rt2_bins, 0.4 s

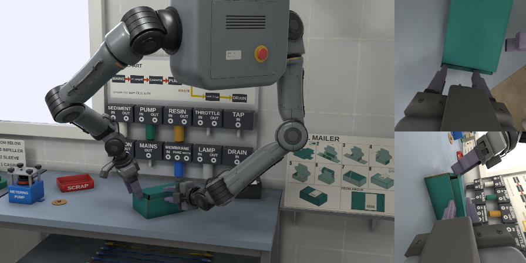R 312 22 93, 96 19 -20, 21 0 98, 27. L 416 107 82, -1 -35 -94, -100 2 0, 60. Base. Camera -1215 853 731, 83 -51 -23, -53 -85 1

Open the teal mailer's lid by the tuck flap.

0 128 128 128 128 128 128 255 128 128 128 128 128 128 92 128 128 128
